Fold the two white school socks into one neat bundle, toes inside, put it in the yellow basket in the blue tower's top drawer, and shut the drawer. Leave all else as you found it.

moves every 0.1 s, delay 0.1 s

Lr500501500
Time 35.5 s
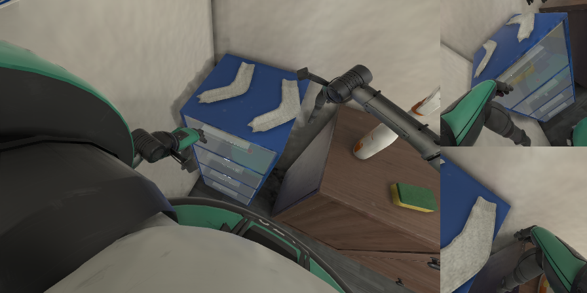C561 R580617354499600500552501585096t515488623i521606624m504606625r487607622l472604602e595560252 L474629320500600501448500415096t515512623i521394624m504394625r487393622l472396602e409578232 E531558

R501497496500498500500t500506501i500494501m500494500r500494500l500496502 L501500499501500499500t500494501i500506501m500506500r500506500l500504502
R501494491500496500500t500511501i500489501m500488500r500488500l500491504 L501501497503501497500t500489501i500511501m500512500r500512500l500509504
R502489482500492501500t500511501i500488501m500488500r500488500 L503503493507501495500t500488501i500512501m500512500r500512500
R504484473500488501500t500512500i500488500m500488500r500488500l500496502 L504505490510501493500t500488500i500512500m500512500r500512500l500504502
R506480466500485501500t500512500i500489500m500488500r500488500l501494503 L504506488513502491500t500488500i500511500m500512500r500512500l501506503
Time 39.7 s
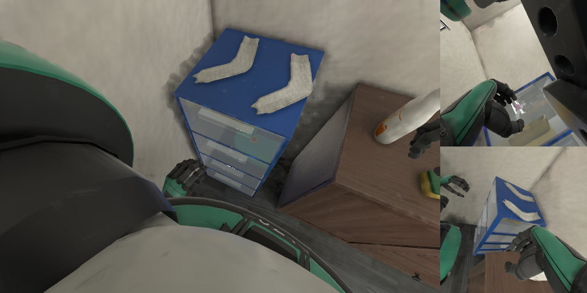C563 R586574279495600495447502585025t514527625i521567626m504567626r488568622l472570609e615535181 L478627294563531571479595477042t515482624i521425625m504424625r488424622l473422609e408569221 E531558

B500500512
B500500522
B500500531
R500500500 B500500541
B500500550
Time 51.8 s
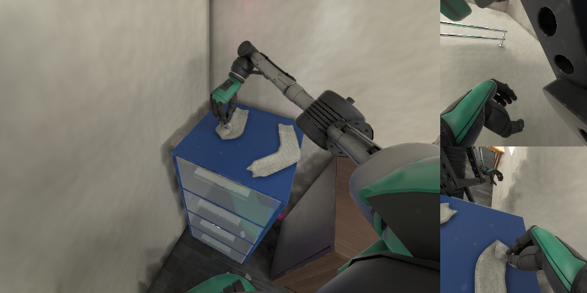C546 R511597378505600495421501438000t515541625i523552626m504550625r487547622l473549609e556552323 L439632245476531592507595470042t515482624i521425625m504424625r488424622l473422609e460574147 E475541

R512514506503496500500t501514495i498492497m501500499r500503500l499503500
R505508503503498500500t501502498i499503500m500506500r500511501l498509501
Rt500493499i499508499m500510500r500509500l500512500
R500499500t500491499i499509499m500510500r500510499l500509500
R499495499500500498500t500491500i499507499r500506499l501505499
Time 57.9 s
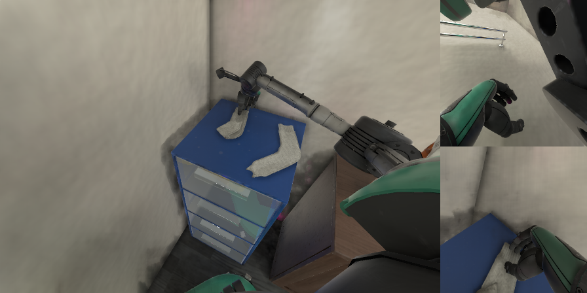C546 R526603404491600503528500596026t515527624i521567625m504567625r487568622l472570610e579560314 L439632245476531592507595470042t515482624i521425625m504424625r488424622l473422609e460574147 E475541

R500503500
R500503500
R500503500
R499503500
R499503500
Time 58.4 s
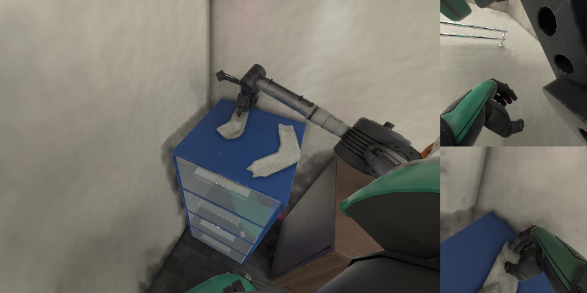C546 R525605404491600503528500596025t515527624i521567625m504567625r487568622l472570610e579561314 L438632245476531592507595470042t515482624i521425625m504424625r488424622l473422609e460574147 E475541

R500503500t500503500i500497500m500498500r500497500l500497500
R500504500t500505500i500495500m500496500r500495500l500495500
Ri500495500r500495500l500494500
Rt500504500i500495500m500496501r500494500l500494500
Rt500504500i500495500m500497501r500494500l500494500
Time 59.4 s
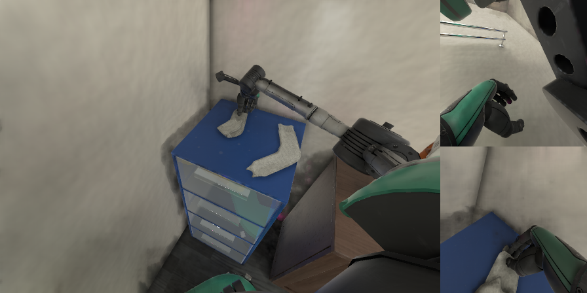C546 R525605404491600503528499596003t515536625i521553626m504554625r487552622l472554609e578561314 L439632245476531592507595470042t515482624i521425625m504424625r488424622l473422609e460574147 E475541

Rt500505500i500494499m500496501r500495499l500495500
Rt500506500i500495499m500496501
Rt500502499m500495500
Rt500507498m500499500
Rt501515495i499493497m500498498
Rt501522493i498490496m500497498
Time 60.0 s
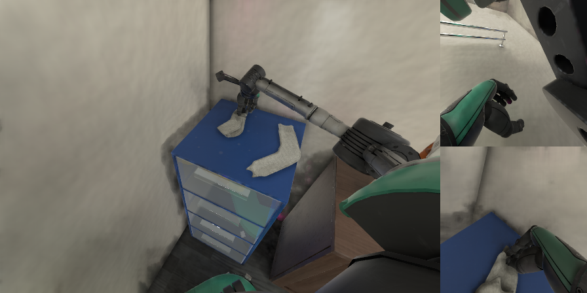C546 R525605404491600503528500596000t515537625i521550625m504549625r487547621l472549609e578561314 L439632245476531592507595470042t515482624i521425625m504424625r488424622l473422609e460574147 E475541

Rt502523492i498489496m500496498
hold
hold
Rt502522492
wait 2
R500496498500501499500
R498491494501503498500
R495482488503505498500
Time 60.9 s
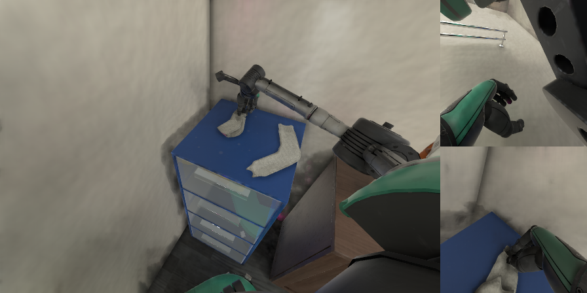C546 R525603403492600503529499596000t515538625i520551626m504549625r487547621l472549609e579561314 L439632245476531592507595470042t515482624i521425625m504424625r488424622l473422609e460574147 E475541

R491476481503507498500
R487475474504509498500
R484480468504510498500
R483490465504510498500
R482499465504510497500
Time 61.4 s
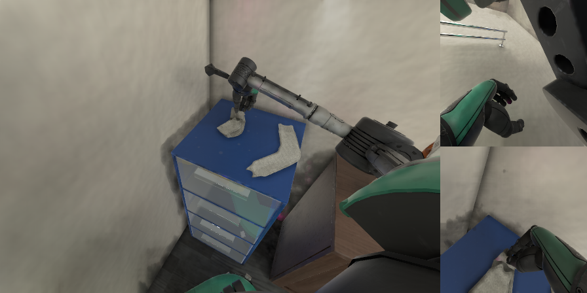C546 R519593391496599512543491590000t515539625i520551626m504549625r487547621l472549609e579561314 L439632245476531592507595470042t515482624i521425625m504424625r488424622l473422609e460574147 E475541

R484508468503510497500
R487514474503509498500
R491514484500507500500t502515494i500493497m500499498r500503501l500504500e492506500
R495511491497504501500t501503498i501502500m500506500r500509501l499510501
R499504497495502502500t500495499i501511501m500510500r500513501l500512500
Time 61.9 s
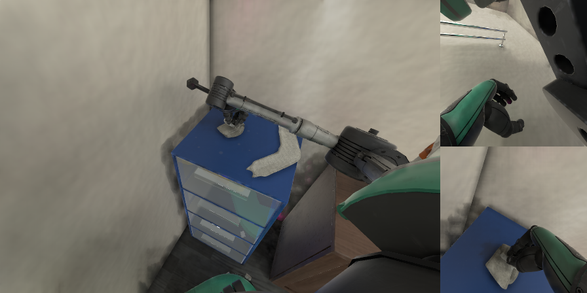C546 R513598378501599516556486582000t515539625i520552626m504551625r487549622l472551609e575565313 L439632245476531592507595470042t515482624i521425625m504424625r488424622l473422609e460574147 E475541

R501501500494501504500t500493500i500509499m500510501r500511500l500508500
R501497502493500505500l501506500
R503494503492500505500i500501499m500502500
R506490508492500506500
R510490514493500505500t500502500i500498500m500497500r500497500l500498500
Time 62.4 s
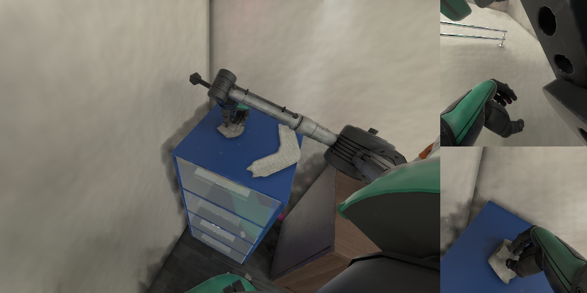C546 R513597378493600504557501582013t515533625i521561625m504561625r487562622l472563610e575564314 L438632245476531592507595470042t515482624i521425625m504424625r488424622l473422609e460574147 E475541

R512496519495500504500t501505499i500499500m500499500
R512504519497500502500t501510497i500497499m500498499
R506510508t500502500i500499500m500499500
R498510496t500505498i500497499m500498499
R491507486t501509497i500495498m501497499
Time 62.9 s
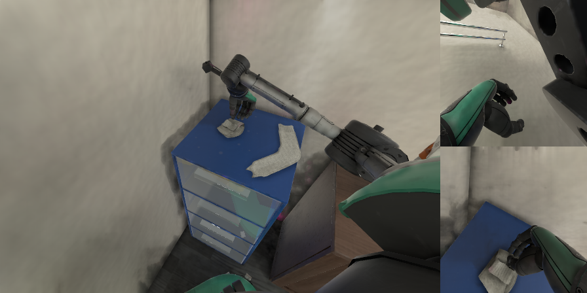C546 R517598384489599497557509582005t515539623i521559625m504559625r487559622l472561610e575564314 L438632245476531592507595470042t515482624i521425625m504424625r488424622l473422609e460574147 E475541

R486503479t500496501i500500501m500500501
R484502476m500501501
R484501476i500502501
R484500477e496503500
R485501479
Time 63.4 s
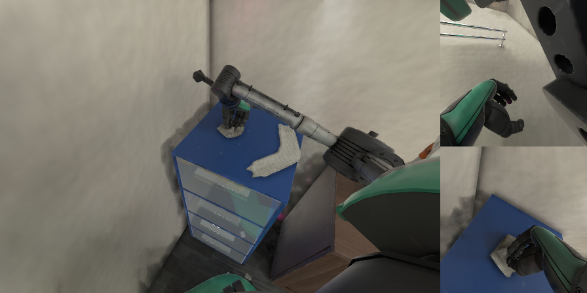C546 R510599373489599498557508582007t515536624i521558625m504558625r487559622l472561610e574567313 L438632245476531592507595470042t515482624i521425625m504424625r488424622l473422609e460574147 E475541

R489500484
R493500489
R497500495
hold
hold
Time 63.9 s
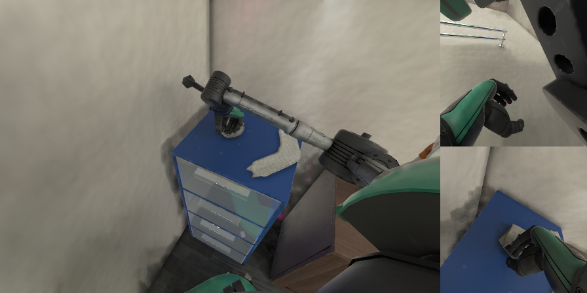C546 R506599367489599497557509582008t515536624i521558625m504558625r487559622l472561610e573568313 L438632245476531592507595470042t515482624i521425625m504424625r488424622l473422609e460574147 E475541

hold
R501494502500496500500
R503488504500491500500t500497500i500503500m500503500r500503500l500503500
R505483506501485501500t500491500i500509500m500509500r500509500l500508500
R506483507502479501500t500486500i500513500m500513500r500513500l500509500
R506489507502475501500t500489500r500511500l500510500
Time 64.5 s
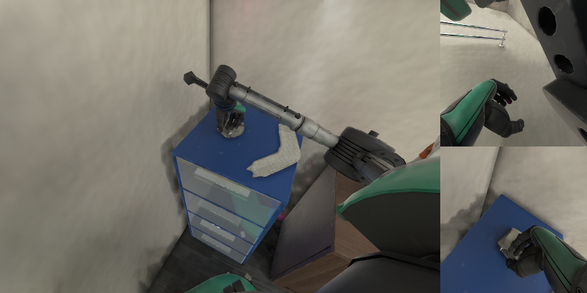C546 R507594369489599496542508590019t515530624i521564625m504564625r487565622l472566610e578564312 L439632245476531592507595470042t515482624i521425625m504424625r488424622l473422609e460574147 E475541

R506495506502473501500
R505498505502472501500i500502500m500502500
R505499505502472501500e524487491
R505499506503472501500
R505499506503472501500
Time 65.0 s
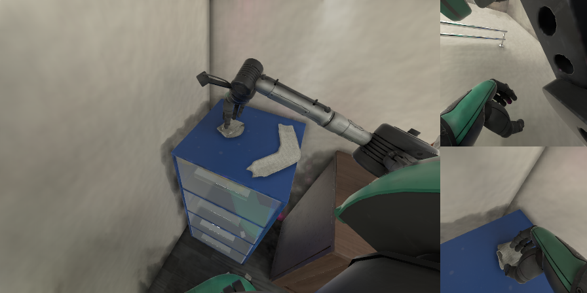C546 R510592372491599494492505600036t515521624i521572625m504572625r487573622l472574610e591558308 L438632245476531592507595470042t515482624i521425625m504424625r488424622l473422609e460574147 E475541

R504499505502472501500
R505499505502472501500
R505499506502472501500
R505499506502472501500
R504499505502473501500
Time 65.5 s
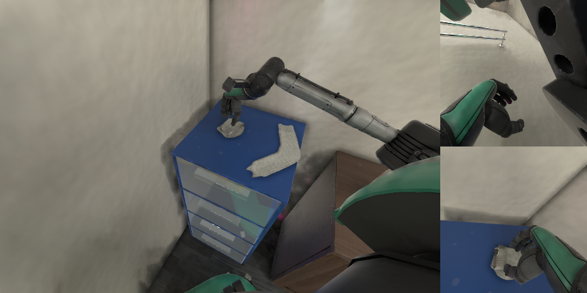C546 R512592374493600493443501582036t515521624i521572625m504572625r487573622l472574610e595555306 L438632245476531592507595470042t515482624i521425625m504424625r488424622l473422609e460574147 E475541

R504499505502476501500
R503500504502481501500
R502500502501487500500
hold
hold
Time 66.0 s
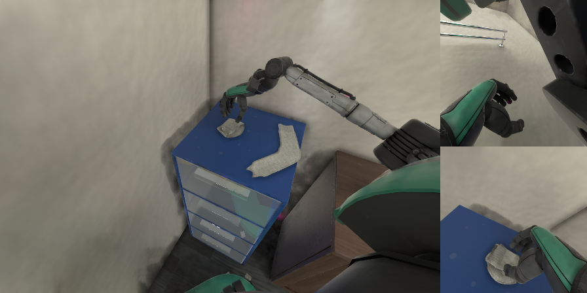C546 R514591376494600494418499557036t515521624i521572625m504572625r487573622l472574610e594556307 L438632245476531592507595470042t515482624i521425625m504424625r488424622l473422609e460574147 E475541

R500500500500500500500
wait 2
R500501500
R501510500500503500500
R502519500500505500500
R502521500500506500500
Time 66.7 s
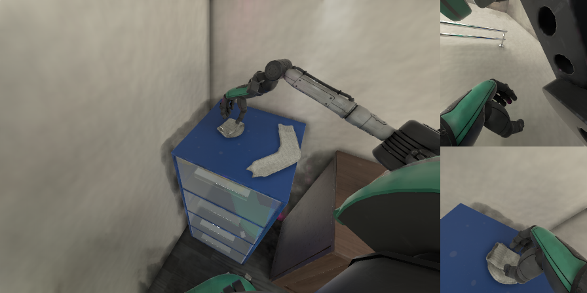C546 R514596376494600494420499560036t515521624i521572625m504572625r487573622l472574610e594557306 L439632245476531592507595470042t515482624i521425625m504424625r488424622l473422609e460574147 E475541

R502518500500505500500
R501514500500504500500
R500510500
R500506499
R500504499
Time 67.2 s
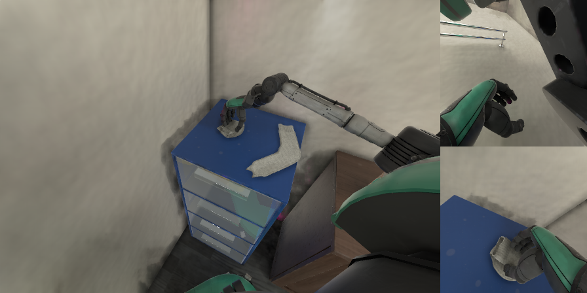C546 R515603376493600494424499565036t515521624i521572625m504572625r487573622l472574610e595558304 L438632245476531592507595470042t515482624i521425625m504424625r488424622l473422609e460574147 E475541

R500503500
R499503500
R500503500
R500504500
hold
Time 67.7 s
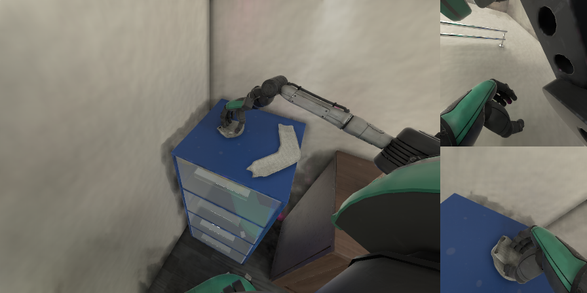C546 R515604377493600494424498565036t515521624i521572625m504572625r487573622l472574610e595559304 L438632245476531592507595470042t515482624i521425625m504424625r488424622l473422609e460574147 E475541

R500503499t500503500i500498500m500498500r500497500l500498500
Rt500505500i500496500m500496500r500495500l500496500
R500503500i500496500r500495500l500496500
R500504500t500504500i500496500m500496500r500495500l500495500
R501504499t500503500i500496500m500496501r500495500l500495500
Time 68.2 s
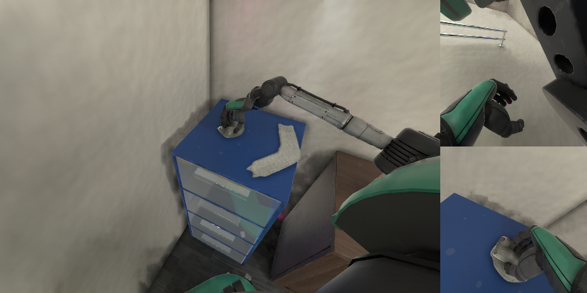C546 R514604377493600495424498565027t515526624i521568625m504567624r487568622l472570610e595559304 L439632245476531592507595470042t515482624i521425625m504424625r488424622l473422609e460574147 E475541

Rt500503500i500495500r500495500l500494500
Rt500504500i500495500m500496501r500495500l500494500
Rt500504500i500495500m500496500r500495500l500494500
Rt500504500i500495500m500496500r500495500l501494500
Rt500504500i500495500m500496501r500495500l501493500
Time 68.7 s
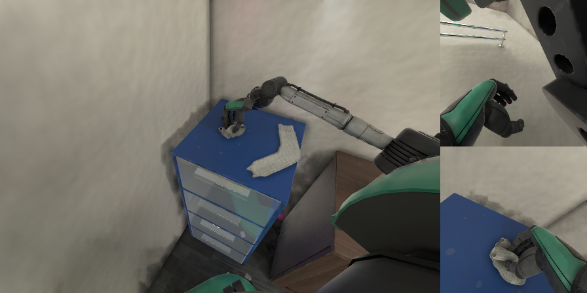C546 R514604377493600495424498565014t515531624i521561625m504560624r487560621l472560610e595559304 L439632245476531592507595470042t515482624i521425625m504424625r488424622l473422609e460574147 E475541

Rt500504500i500495500m500497501r500495500l500494499
Rt500504500i500495500m500496501r500495500l500494499
Rt500505500i500494500m500496501r500495500l500494500
Rt500506500i500494500m500496501r500495500
Rt500507499i500493499m500495500r500495500
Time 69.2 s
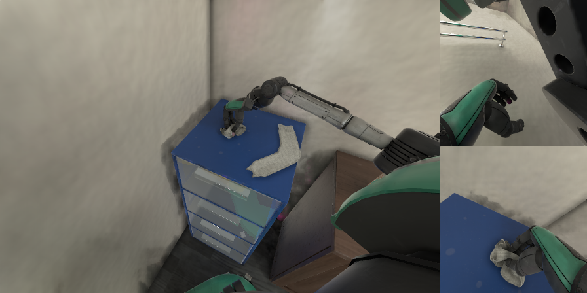C546 R514604377493600495424498565005t515534625i521555627m504554625r487552622l472550610e595559304 L439632245476531592507595470042t515482624i521425625m504424625r488424622l473422609e460574147 E475541

Rt500505499i500492498m500495500r500495500
Rt500508498i500494498m500499499
Rt501516496i499491497m500498499
Rt502523493i498489496m500496498
Rt502525491i498488495
hold
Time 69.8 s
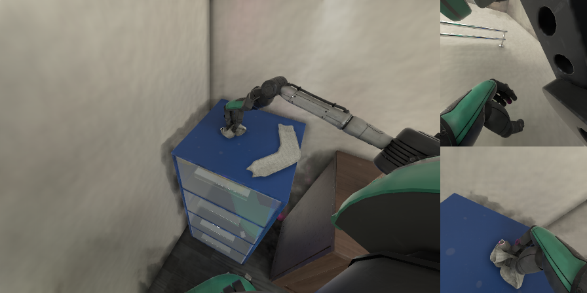C546 R514604377493600495424498565003t515534626i521551626m504552625r487547622l472549609e595559304 L439632245476531592507595470042t515482624i521425625m504424625r488424622l473422609e460574147 E475541

R501504500m501495498
hold
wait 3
R500497500500500500500
R501493500
R502484500
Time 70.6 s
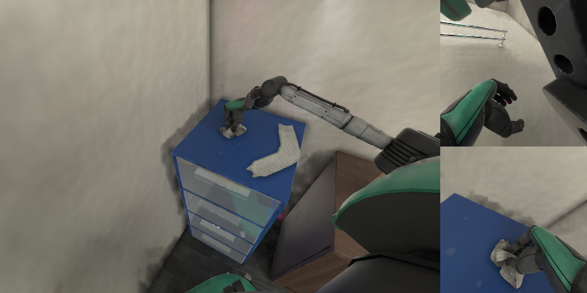C546 R514603376493600495424498565002t515535626i521553626m504552626r487547622l472549609e595558304 L438632245476531592507595470042t515482624i521425625m504424625r488424622l473422609e460574147 E475541

R503476501
R509473503
R517475506
R526478509499498500500
R533482511
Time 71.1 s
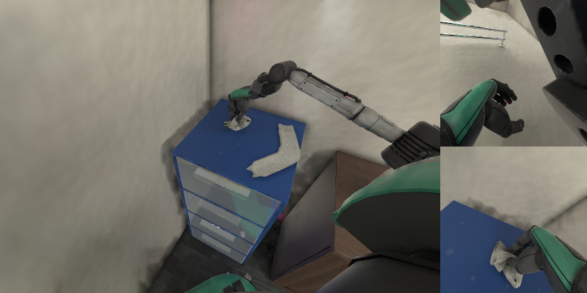C546 R520591378493600495423498564002t515535626i521553626m504552626r487547622l472549609e598553304 L439632245476531592507595470042t515482624i521425625m504424625r488424622l473422609e460574147 E475541

R535484512500498500500
R533486510500498500500
R525489508500498500500
R516493506
R507497503
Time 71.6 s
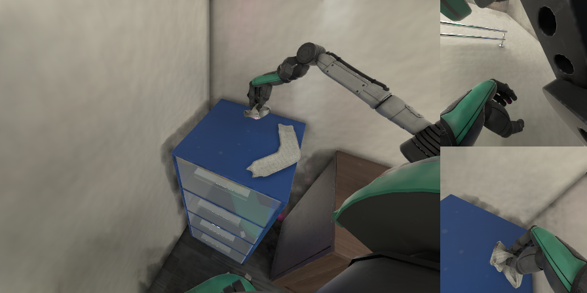C546 R536584383493600494421498561002t515535626i521553626m504552626r487547622l472549609e601549302 L438632245476531592507595470042t515482624i521425625m504424625r488424622l473422609e460574147 E475541

hold
hold
R500500500
hold
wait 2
B493498500
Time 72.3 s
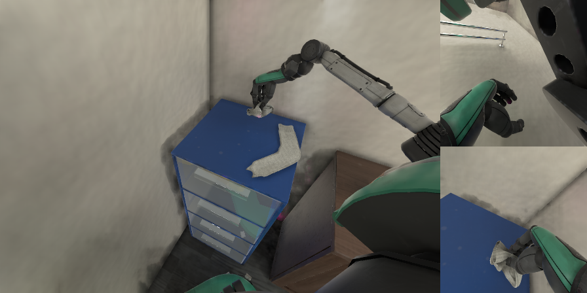C546 R537583384493600494421498561002t515535626i521553626m504552626r487547622l472549609e601549302 L438632245476531592507595470042t515482624i521425625m504424625r488424622l473422609e460574147 E475541

B481495500
Rt502523492 B467491500
B456488499
B449486499
B448486500
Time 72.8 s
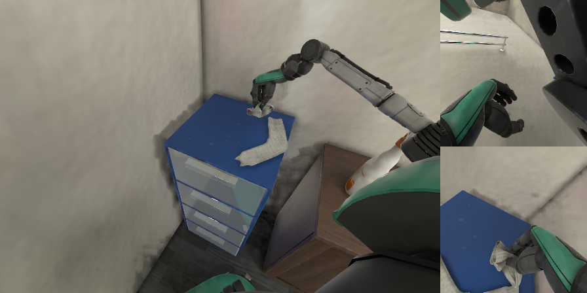C546 R537583384493600494421498561002t515535626i521553626m504552626r487547622l472549609e601549303 L438632245476531592507595470042t515482624i521425625m504424625r488424622l473422609e460574147 E475541

B451486500
B458488499
B470491499
B484496500
hold
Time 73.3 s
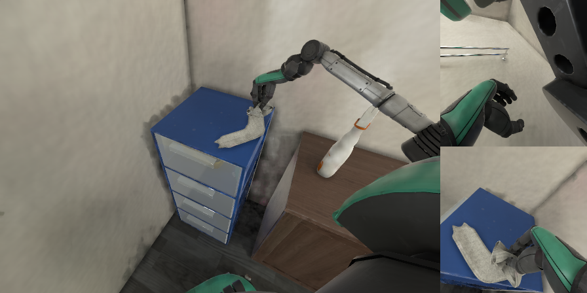C546 R537583384493600495421497561002t515535626i521553626m504552626r487547622l472549609e600550304 L438632246476530592507595471042t515482624i521425625m504424625r488424622l473422609e458574148 E475541

hold
hold
hold
hold
R501499499
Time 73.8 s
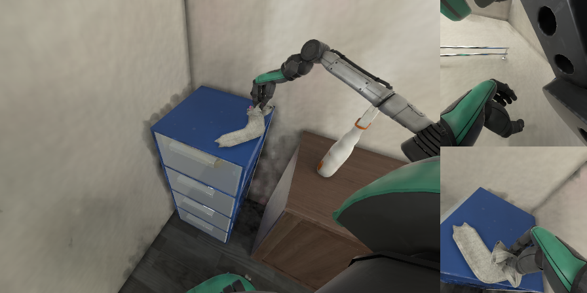C546 R537583384493600494421498561002t515535626i521553626m504552626r487547622l472549609e601549302 L438632245476531592507595470042t515482624i521425625m504424625r488424622l473422609e459574147 E475541

hold
hold
hold
R500500499
R499504498
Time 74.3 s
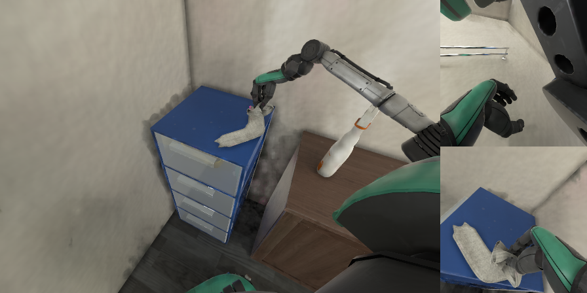C546 R537583384493600494421498561002t515535626i521553626m504552626r487547622l472549609e601549302 L438632245476531592507595470042t515482624i521425625m504424625r488424622l473422609e460574147 E475541

R497509496500499500500
R494518494
R494526493500499500500
R494530493
R495529493
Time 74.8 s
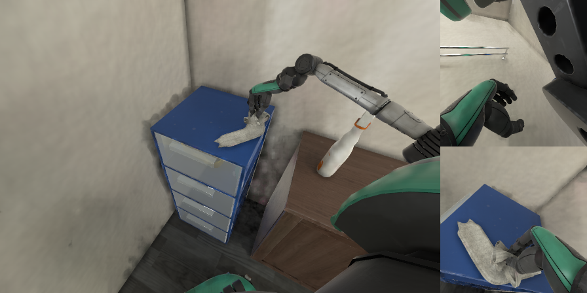C546 R534594381493600494420498560002t515535626i521553626m504552626r487547622l472549609e602551300 L438632245476531592507595470042t515482624i521425625m504424625r488424622l473422609e460574147 E475541

R495525493
R496520494t502522492
R497513496t501514495i500494498m500501499r500506501l499506501
R498507497t500498498i500509500m500512500r499514501l498516501
Rt500487499i500517500m500513499r499522500l499523500
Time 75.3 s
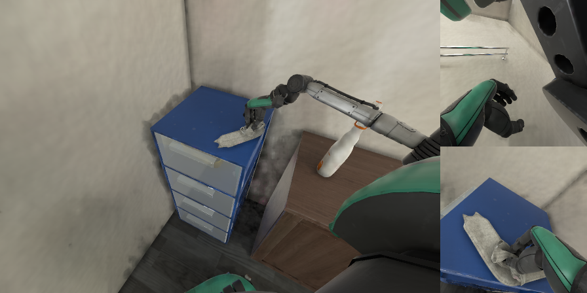C546 R533603378493600494420498560005t515536625i521555627m504556625r487553622l471556610e603553299 L438632245476531592507595470042t515482624i521425625m504424625r488424622l473422609e460574147 E475541

Rt500484500i500519499m500516500r501517500l500515499
Rt500487500i500516498m500515500r502513499l502509499
Rt500495500i500511498m500512500r501507500l502504499
Rt500499500i500505499m500507500r500503500
Ri500498500m500499500
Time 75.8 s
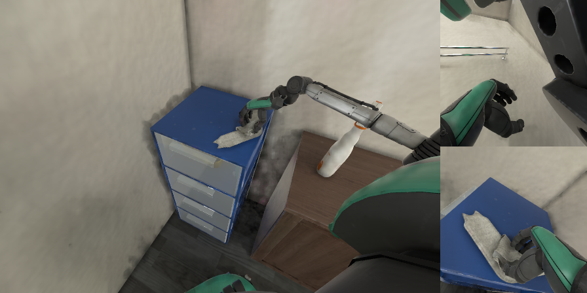C546 R532604378493600494420498560041t515521624i521577624m504577625r488573622l473574609e603553299 L438632245476531592507595470042t515482624i521425625m504424625r488424622l473422609e460574147 E475541

Rt500508499i500499501m500499500r500499500
Rt501514498i500496501m500497500
Rt501519496i500494500m500496500
Ri500493499m500496499r500499500l500499500
Rt500505499m500496500r500497500l500497500
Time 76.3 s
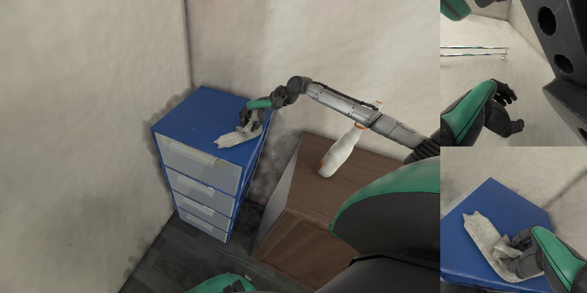C546 R532604378493600494420498560017t516539621i521570625m504572625r488572622l473574609e603553299 L438632245476531592507595470042t515482624i521425625m504424625r488424622l473422609e460574147 E475541

Rt500498501i500499500r500496500l500496500
Rt499495502i500501500l500496500
Rt499495502r500497500
Rt500496501l500498500
Rt500497501i500501501
R500499500t500497501
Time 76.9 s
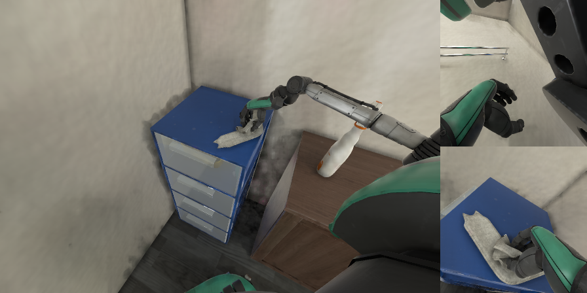C546 R532604378493600494420498560021t515534623i521570625m504570625r488567622l473569609e603553299 L438632245476531592507595470042t515482624i521425625m504424625r488424622l473422609e460574147 E475541

R498493499500502500500i500501501
R496485498500506500500r500499500l500499500
R493476496500511500500
R491470494500516500500
R489475493500521500500t500498500i500499499m500499500
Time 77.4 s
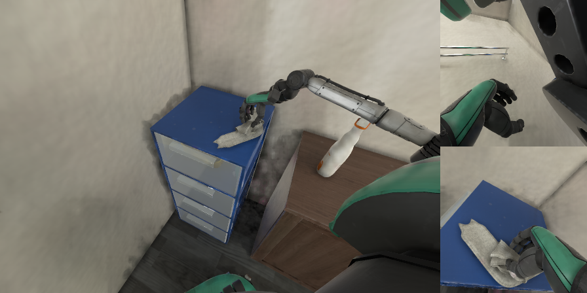C546 R530595376493600495430498572024t515532624i521571626m504570625r488566622l473568609e605549298 L438632245476531592507595470042t515482624i521425625m504424625r488424622l473422609e460574147 E475541

R488484492499525500500t500496500i500497499m500498500r500501500l500501500
R488493492499528500500t500495500i500497500r500502500l500502500
R487497493500529500500
R487499493500529501500
R487500492500529501500i500499500
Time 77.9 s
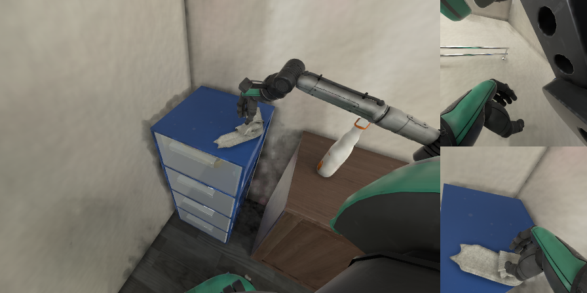C546 R523590373491600499474498597026t515527624i521568625m504568625r488568622l473570609e603551300 L438632245476531592507595470042t515482624i521425625m504424625r488424622l473422609e460574147 E475541

R487501492499530500500
R487500492499530500500
R487500492499529500500e470519517
R487501492499529499500e467518517
R487502492499530499500e463518517
